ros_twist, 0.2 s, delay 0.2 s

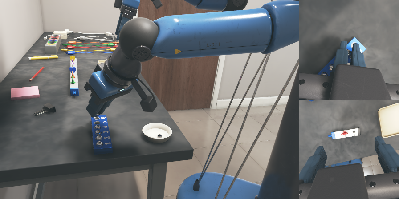R 485 -214 915, 27 2 -96, 7 -100 0, 94. L 539 101 792, 41 -42 -81, -71 -70 1, 11. Camera 478 622 1049, -11 -91 -40, -99 10 6

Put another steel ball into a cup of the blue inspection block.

right_twist: {linear: {x: 0.000, y: 0.000, z: 0.000}, angular: {x: 0.00, y: 0.00, z: 0.00}}
right_gripper: {position: 0.094}
left_twist: {linear: {x: 0.002, y: -0.001, z: -0.038}, angular: {x: 0.00, y: 0.00, z: 0.00}}
left_gripper: {position: 0.009}
